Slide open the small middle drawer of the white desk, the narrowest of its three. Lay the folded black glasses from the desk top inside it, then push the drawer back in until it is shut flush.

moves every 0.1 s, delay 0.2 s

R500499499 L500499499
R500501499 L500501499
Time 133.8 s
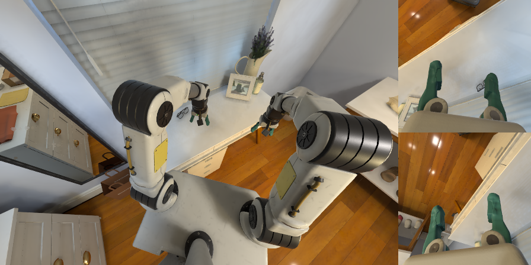C557 R579643340500600500403500526072e557552275 L502642356500600500403500526072e474550294

R499505499e500507501 L500506499e500507501
R499512499e500514500 L499512499e500514500
R499519499e500521500 L499519499e500521500
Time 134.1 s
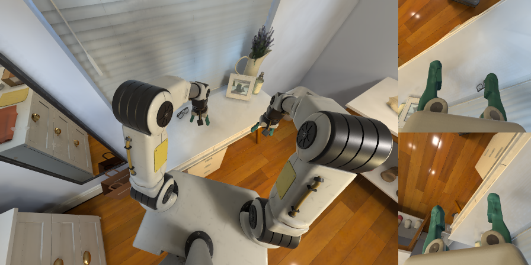C557 R579643340500600500403500526072e557552275 L502642356500600500403500526072e475551294

R500524499e500524502 L499524499e501524501
R500529499e501525504 L500529499e501525503
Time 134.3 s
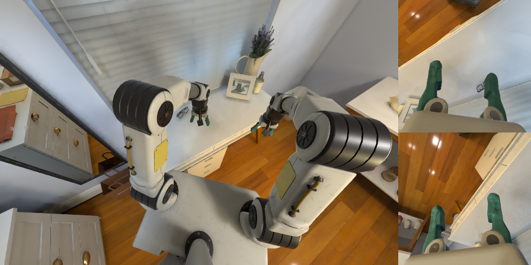C557 R579643340500600500403500526072e557552275 L502643356500600500403500526072e474551294

R500528499e501525503 L500528499e501525503
R500525499e501524501 L500525499e500524502
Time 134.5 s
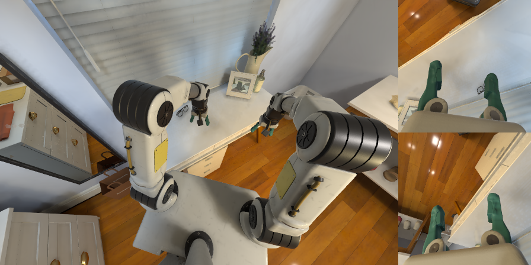C557 R579643340500600500403500526072e557552275 L502643356500600500403500526072e475551294

R499522499e500524500 L500522499e500524500
R499522499e500524500 L499522499e500524500
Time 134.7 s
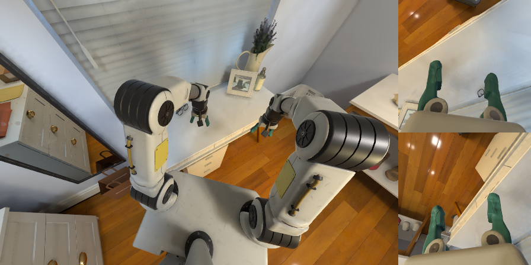C557 R579645340500600500403500526072e557552276 L502644356500600500403500526072e475551295

R499523499e500524501 L499523499e500524500
R500522499e500524500 L499522499e500524500
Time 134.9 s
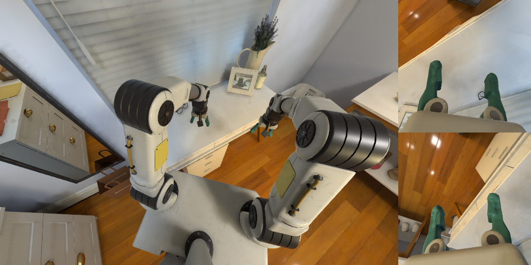C557 R579645340500600500403500526072e557552276 L502644356500600500403500526072e475551295

R500523499e500524501 L500523499e500524500
R500522499e500524500 L500522499e500524500
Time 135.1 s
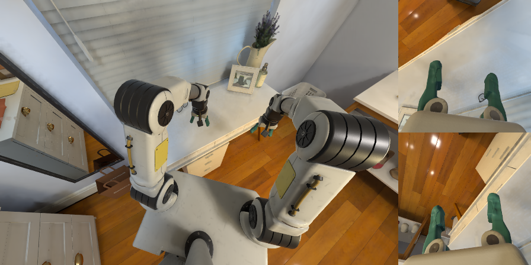C557 R579645340500600500403500526072e557552276 L502644356500600500403500526072e475551295

R500523499e500524501 L500523499e500524501
R500522499e500524500 L500522499e500524500
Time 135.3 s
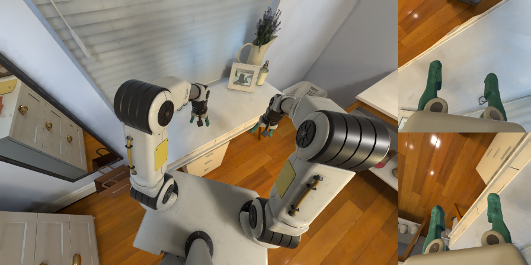C557 R579645340500600500403500526072e557552276 L502644356500600500403500526072e475551294

R499523499e500524500 L500523499e500524500
R499522499e500524500 L499522499e500524500
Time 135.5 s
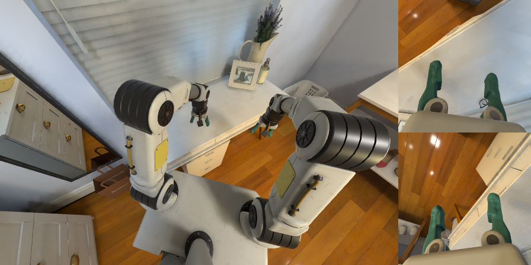C557 R579645340500600500403500526072e557553276 L502644356500600500403500526072e475552295

R499519499e500523499 L499519499e500523499
R500513499e499519498 L499513499e499519498
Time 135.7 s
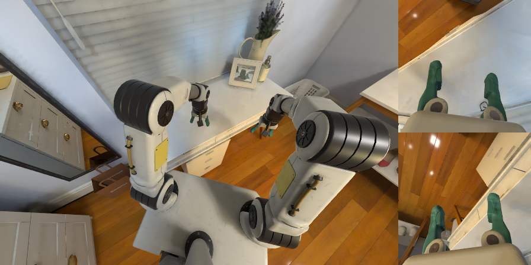C557 R579645340500600500403500526072e557552276 L502644356500600500403500526072e475551295

Re500511499 L500506499e500511499
hold
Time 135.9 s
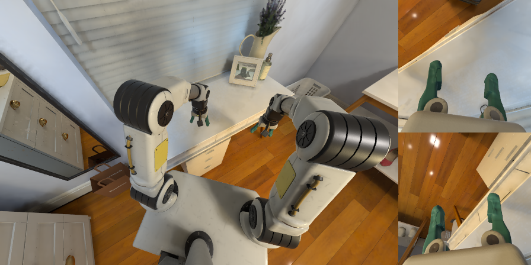C557 R579644340500600500403500526072e557552276 L502643356500600500403500526072e475551294

hold
hold
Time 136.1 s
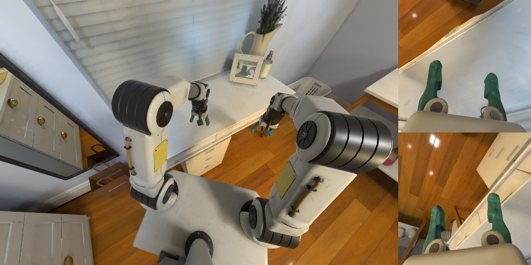C557 R579643340500600500403500526072e557552275 L502642356500600500403500526072e474550294

hold
hold
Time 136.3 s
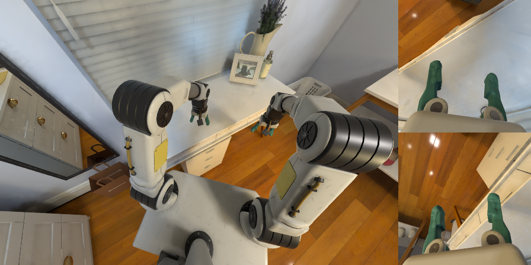C557 R579643340500600500403500526072e557552275 L502642356500600500403500526072e474551294

R499503502504501497468 L497500504500495499486
R499507505508503494500 L495501510500490497500
R498512510515505490500 L491502518500482494500
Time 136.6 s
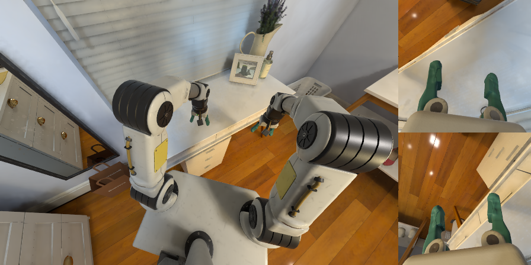C557 R579643340500600500403500526072e557552275 L502642356500600500403500526072e475550294

R497515513521506488500 L488503523501476492500
R494518517527506491500 L487503527501472491500
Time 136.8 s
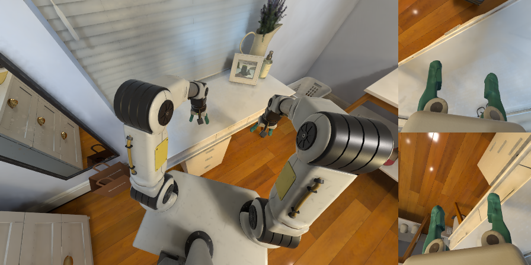C557 R579645342505600506404503528072e557552275 L501643359502600500402502518072e474551295

R493520518530506495500 L486504529500471490500
R492521519530506502500 L486504530500470489500
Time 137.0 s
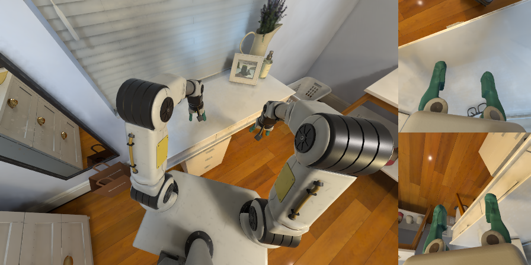C557 R578648345514597520406507533053e555551274 L499643363507600501400507501058e474552297

R492521518530506508500 L486504531500470489500
R493520517528505514500e533510513 L486504531499470489500
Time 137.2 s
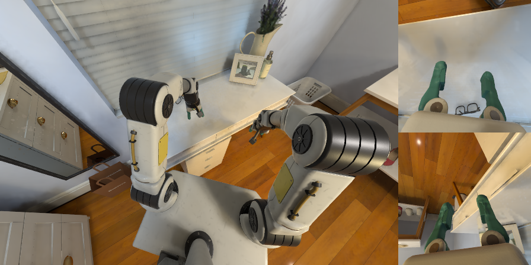C557 R577652348517591537407502537040e554551274 L496644369514599502403514482058e474553301

R493519516526505518500e546515514 L486504530499471488500
R491517515523503523500e553521514 L486504530498471487500
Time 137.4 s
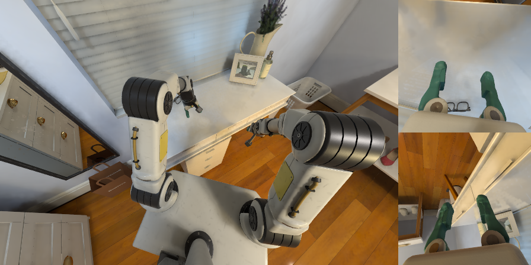C557 R576656352514584553409489540040e555552276 L494645375520598505410520462058e473555304

R491515514521502526500 L486504530498471487500
R491513513519501528500 L486505530497471487500
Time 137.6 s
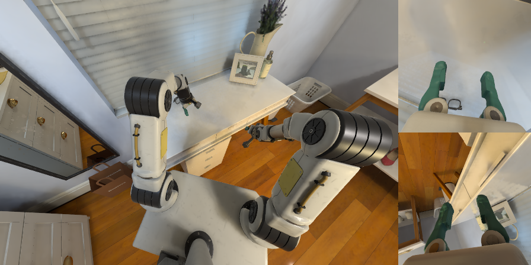C557 R574660355506575565413472540040e563554278 L491646381526596508420526446058e472557307

R492513512517500529500 L486505529497471487500
R492513511515499530500 L485505530496471487500
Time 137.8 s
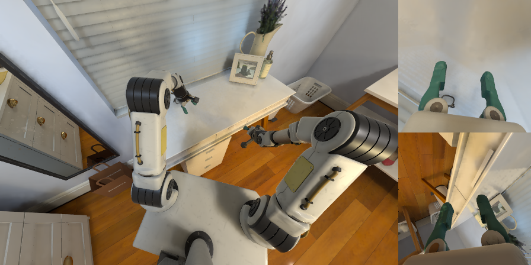C557 R573663358495567574419454536040e573559281 L488647387532594512435531431058e470559311

R493512511514497530500 L486504530496471487500
R494511510513496530500 L486505530495471487500
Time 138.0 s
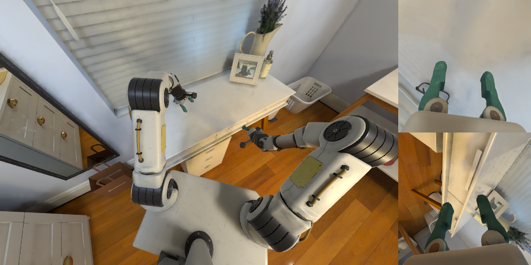C557 R571666360484556581430436531040e583565282 L486648393537591516452534419058e469562314

R495510509512494530500 L486505529494471487500
R495509508512492529500 L486505529493471488500
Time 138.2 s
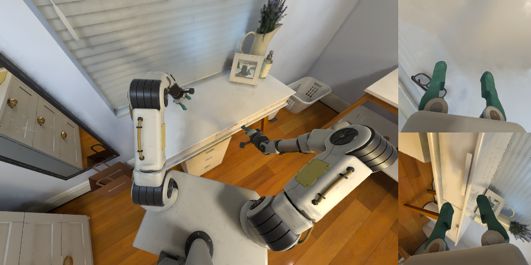C557 R570668363473545585443421523040e593574282 L483649399541589520471534411058e467565318

R494509508512490529500 L485505529493471488500e488520516
R494509507512488528500 L485506529493471488500e488521515
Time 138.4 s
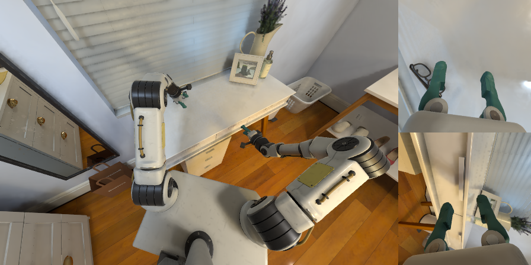C557 R569670365462532587458410515040e601584281 L480650405544586524491531405058e465569321

R495509506512486526500 L485506529493471488500e490522515
R495509506513483523500 L486506528492472489500e492523515
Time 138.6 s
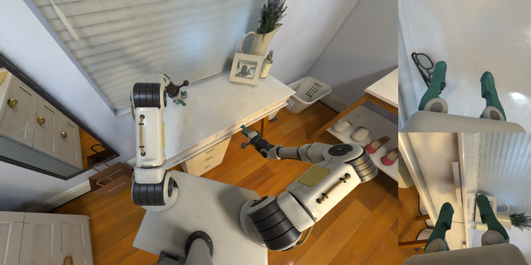C557 R567672367452517586475403505040e606594281 L478651410546584528512526404058e464572324

R494509505514481521500 L486506528491471490500e492525514
R494508504516479517500 L486506528491471490500
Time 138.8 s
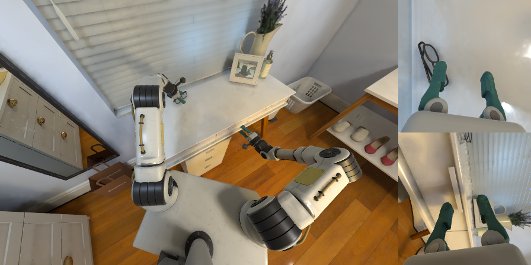C557 R567674368442502582491400496040e608604283 L475653416546582533531519407058e462576327

R495507503517479513500 L486507527491472491500
R496505501517481508500 L487506525492474492500
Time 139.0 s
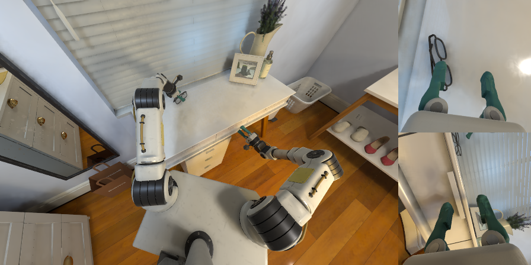C557 R566676369433486573506401486040e606615287 L472654421545582536549511414058e460581330

R497504500515484504500 L490505521494478493500
R498501499513489501500 L492503515496483495500
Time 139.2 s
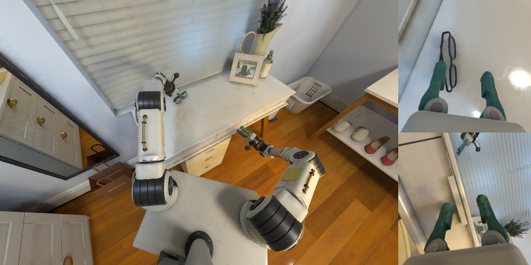C557 R565677370425473560516404477040e602625291 L470656427543582539565502424058e459586332

R498500499511493499500 L495502510497488497500
R499499499507497499500 L498500505
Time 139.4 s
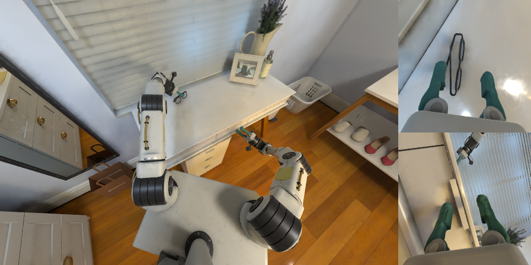C557 R564678369421467551520406471040e596633293 L468656430541582540573497431058e459591334

hold
hold
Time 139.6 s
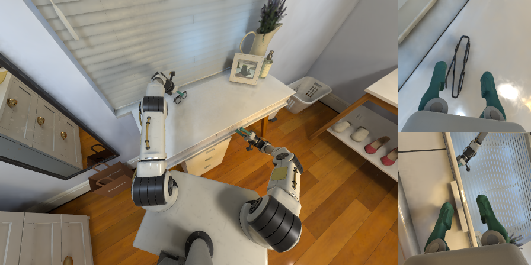C557 R564678369418464544521409466040e592638295 L467657432540582542578494438058e459594335

L500499498500500500500
hold
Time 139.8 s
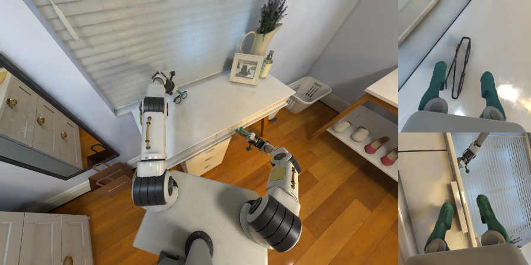C557 R564678369417463542521409463040e591639295 L467657433539582542579493439058e459595335

hold
R500499499
hold
R500498499 L500498498
hold
L500498498
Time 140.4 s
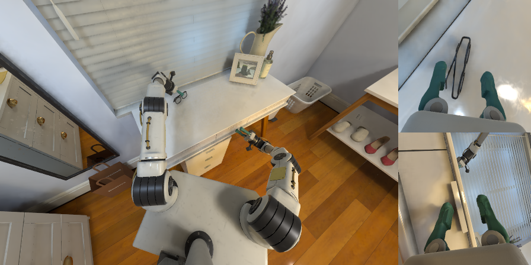C557 R564678369417463543521409463040e591639295 L467657433539582542579493439058e459595335

hold
hold
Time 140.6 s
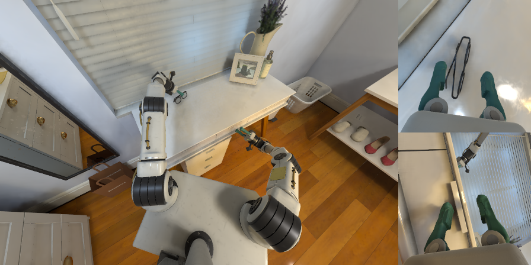C557 R564678370417463543521409463040e591639295 L467657433539582542579493439058e459595335

R497499505 L500507502
R494499511 L501516506
R492498515 L501526508
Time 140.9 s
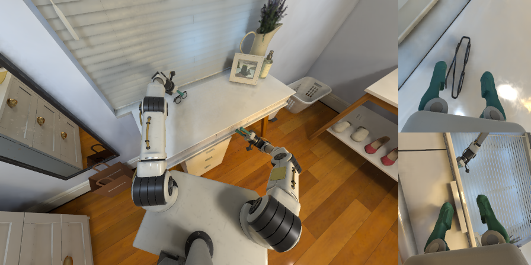C557 R564678370417463543521409463040e591639295 L467657433539582542579493439058e459595335

R492497515 L502529507500500500478
R493494511 L501525503
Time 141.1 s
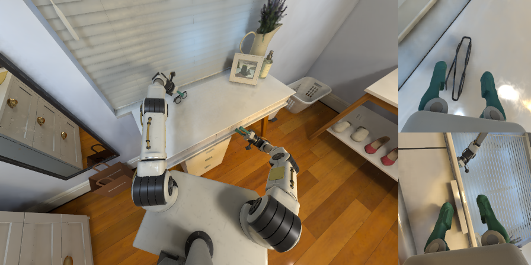C557 R563678372417463542521409463040e589640296 L467660434539582542579493439058e459599336

R495493507 L501517500
R497491503 L500508499
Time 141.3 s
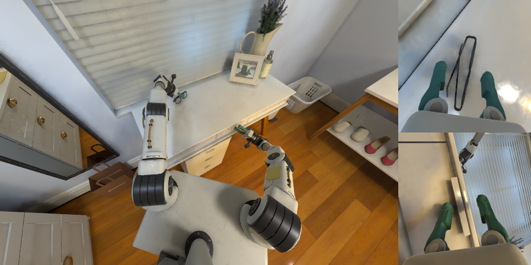C557 R562677375417463542521409463040e586642297 L467665436539582542579493439058e459606337

R499491500
R501493497
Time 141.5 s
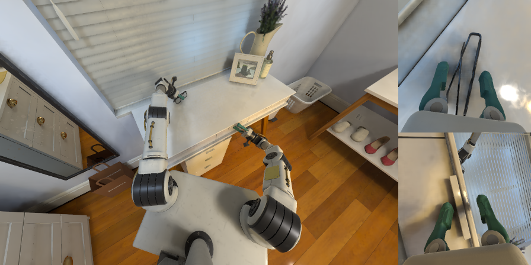C557 R561677376417463542521409463040e585642298 L467669436539582542579493439052e458611337

R503495495 L500502498500500500492
R507496488
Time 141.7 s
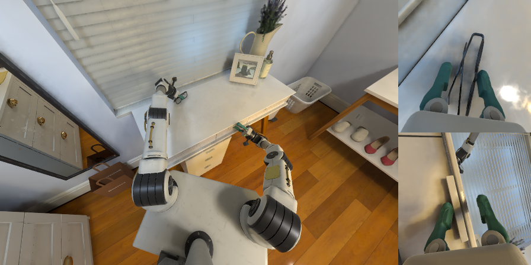C557 R560675377417464543521409463041e586641299 L467669437539582542579493439042e458612338

R511496480
R518496469 L500500497
